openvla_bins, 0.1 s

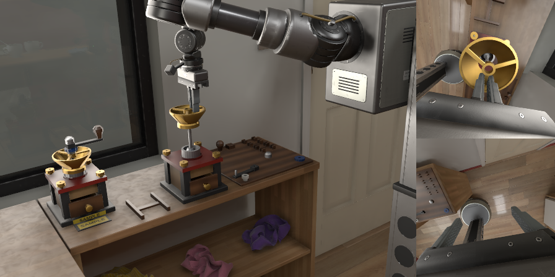R 546 -351 1756, 5 94 35, 85 -22 47, 110. L -42 -95 1436, 5 94 35, -51 -27 81, 8. Base. Camera 674, -5 -94 -35

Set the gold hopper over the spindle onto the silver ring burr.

128 128 128 128 128 128 255 128 138 132 128 128 128 0 128 128 128
